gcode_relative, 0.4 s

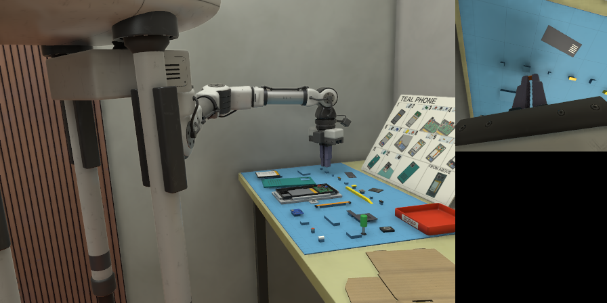R 848 -48 39, 1 0 -100, -20 -98 0, 6. Base. Camera -228 -652 346, 69 69 -20, 70 -72 -6

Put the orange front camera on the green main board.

G91 G1 X-80.1 Y-48.5 Z8.1 A0.0 B-0.3 C-11.1 S3.7
